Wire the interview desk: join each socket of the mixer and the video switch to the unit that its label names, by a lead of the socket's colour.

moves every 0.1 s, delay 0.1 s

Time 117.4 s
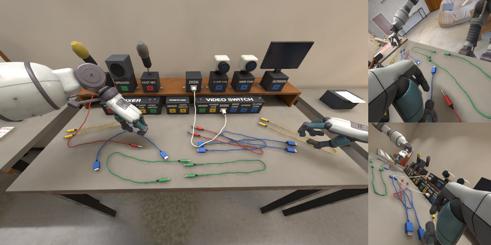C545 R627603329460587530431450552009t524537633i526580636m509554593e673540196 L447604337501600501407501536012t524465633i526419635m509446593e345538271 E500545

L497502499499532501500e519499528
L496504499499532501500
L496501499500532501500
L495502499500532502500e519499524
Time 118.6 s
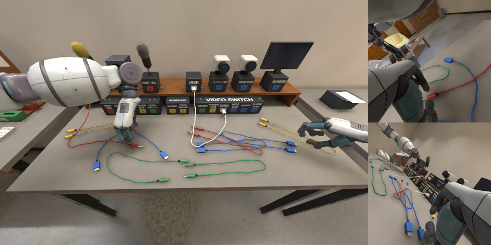C545 R627603329460587530431450552009t524537633i526580636m509554593e673540196 L442608336501600500507500600012t524465633i526419635m509446593e363538295 E500545

L499512500
hold
hold
hold
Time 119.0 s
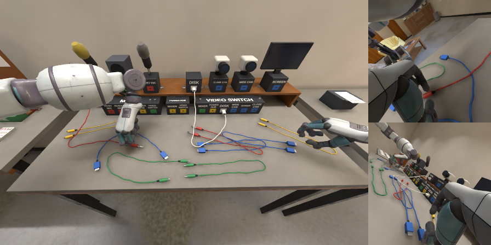C545 R627604329460587530431450552009t524537633i526580636m509554593e673540196 L442613336500600500510500599012t524465633i526419635m509446593e365541296 E500545

hold
L497505493
L494511487
L493516485500499500500
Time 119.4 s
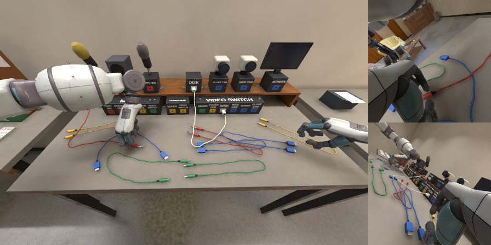C545 R627604329460587530431450552009t524537633i526580636m509554593e673540196 L441614334500600500510500599012t524465633i526419635m509446593e364541295 E500545

L495516489
L498516494
L499514498
L500509500e502501502
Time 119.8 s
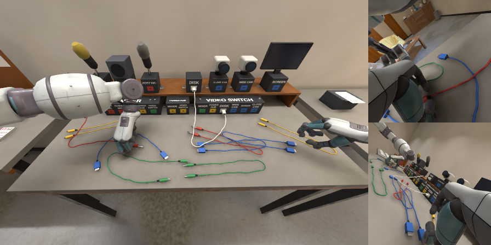C545 R627604329460587530431450552009t524537633i526580636m509554593e673540196 L440620330500600500509500600012t524465633i526419635m509446593e362544293 E500545

L500504500
Lt500497500i500502501
Lt500496500i500503501
Li500503501
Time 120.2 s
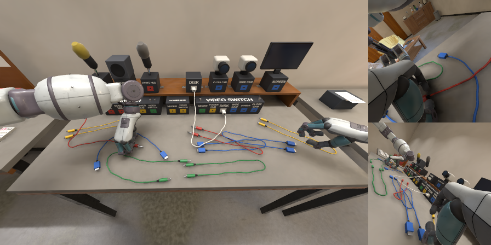C545 R627603329460587530431450552009t524537633i526580636m509554593e673540196 L440621330500600500509500600011t524465633i526420634m509446593e362544293 E500545

Lt500497500i500503501
Li500503501
Lt500498500i500503501
Lt500497500i500503501
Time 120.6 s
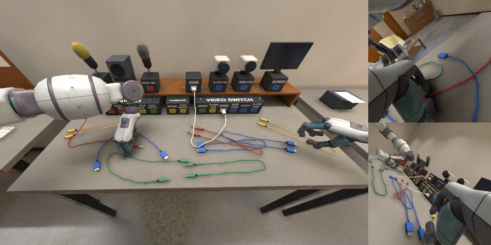C545 R627603329460587530431450552009t524537633i526580636m509554593e673540196 L440621330500600500509500600005t524460633i527424634m509446593e362544293 E500545

Lt500497500i500503501
Lt500496500i500503501
Li500503501
Lt500497500i500503501
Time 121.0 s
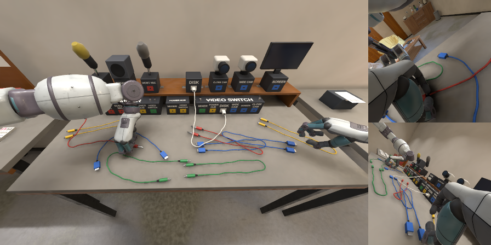C545 R627603329460587530431450552009t524537633i526580636m509554593e673540196 L440621330500600500509500600000t524457633i527427634m509446593e362544293 E500545

Lt500502500i500500501
Lt500499499i500501500m500500499
Lt501495498i501504499m500500496
Lt501491497i501507498
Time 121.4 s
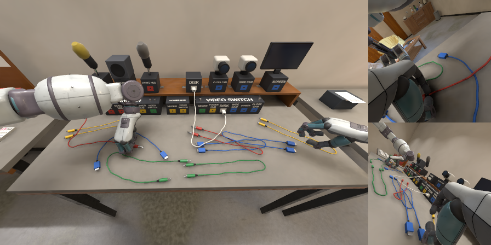C545 R627603329460587530431450552009t524537633i526580636m509554593e673540196 L440621330500600500509501600000t524456633i527429634m509446592e362544293 E500545

Lt501493497i501506498m500500496
Lt501494498i501505499m500500496
Lm500500496
Lm500500496
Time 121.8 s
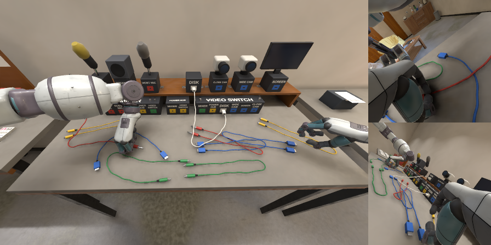C545 R627603329460587530431450552009t524537633i526580636m509554593e673540196 L440621330500600500509500600000t525452632i528431633m509446587e362544293 E500545

Lt500494497i500506498m500500496
Lm500500496
L500501501i501506498m500500496
L500494501m500499497
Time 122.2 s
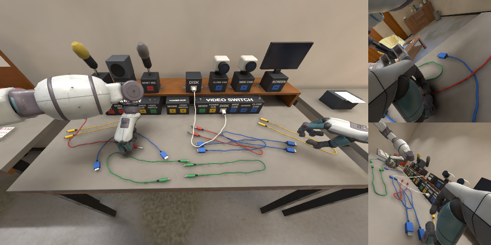C545 R627603329460587530431450552009t524537633i526580636m509554593e673540196 L440621330500600500509500600000t524452632i528431634m509446582e362544293 E500545

L500484502500499500500
L497470503500495499500
L494464505500489499500e492484492
L489471510500480499500
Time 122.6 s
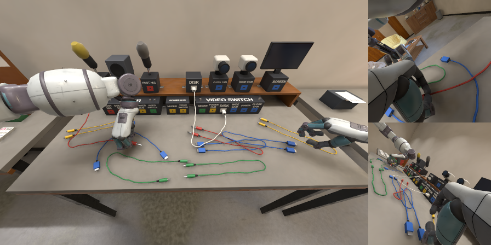C545 R627603329460587530431450552009t524537633i526580636m509554593e673540195 L439613331500600500505500600000t524452632i528432634m509445579e361542292 E500545

L485483514500472498500
L482491516500467497500
L481493517501466497500e480498475
L481494516501466497500e479497472
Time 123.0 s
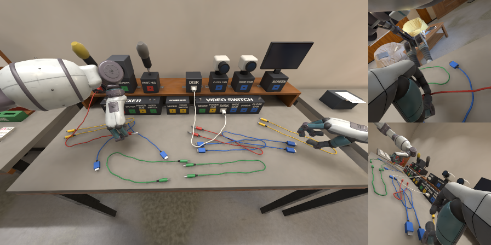C545 R627603329460587530431450552009t524537633i526580636m509554593e673540196 L434606335502600500472500596000t524452632i528432634m509445579e354539285 E500545

L482495516502466498500e481498473
L482498516502466498500e481501471
L482502516502466498500e482501471
L481506516502467497500e482503469
